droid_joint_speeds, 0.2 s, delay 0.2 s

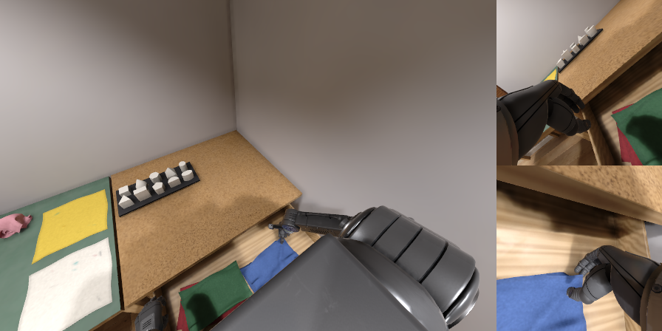R joints -10 50 -35 92 28 -52 75, 275 -335 690, -36 30 -88, 68 -57 -47, 28, tips 12 19 104, 17 60 105, 3 59 105, -11 59 102, -23 60 92. L joints -28 38 -38 129 -35 -57 66, 281 153 831, 17 0 -99, -99 0 -17, 22, tips 12 -22 105, 18 -56 105, 3 -57 105, -11 -57 102, -23 -59 92. Torso joints 825. Base. Camera 118 -45 1496, 58 -38 -72, -55 -84 0

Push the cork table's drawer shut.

[0.04, 0.02, 0.00, -0.05, 0.07, 0.01, -0.06, 0.67, 0.000, 0.000, 0.000, 0.000, -0.005, 0.003, 0.000, 0.000, 0.000, 0.000, 0.000, 0.000, 0.000, 0.000, 0.000, 0.00, 0.00, 0.00, 0.00, 0.00, 0.00, 0.00, 0.73, 0.000, 0.000, 0.000, 0.000, 0.000, 0.000, 0.000, 0.000, 0.000, 0.000, 0.000, 0.000, 0.000, 0.000, 0.000, 0.000, 0.000, 0.000, 0.00]
